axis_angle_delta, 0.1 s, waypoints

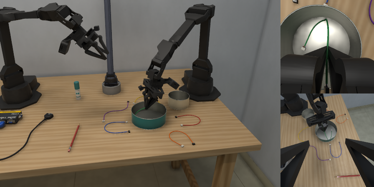R 292 -2 298, 6 66 -75, 100 -9 1, 66. L 283 164 56, 6 -22 -97, -98 -21 -1, 0. Camera 1145 66 566, -89 7 -46, 8 100 0

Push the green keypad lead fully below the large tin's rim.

right position: 0.1 0.1 0.0; rotation: 0.76 -0.28 -0.59 0.1
left position: 0.0 0.4 -2.4; rotation: -0.99 -0.07 -0.15 4.1; gripper: 0.0
